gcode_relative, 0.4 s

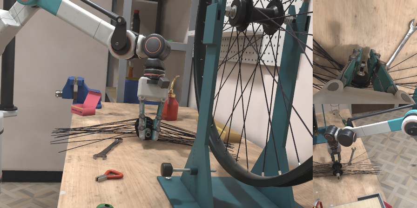R 792 123 43, 11 -18 -98, -77 -64 2, 23. Camera 1303 -673 275, -52 84 -15, 84 54 10

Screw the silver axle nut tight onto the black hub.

G91 G1 X-4.7 Y-3.6 Z-3.0 A29.0 B-30.6 C-7.8 S23.2
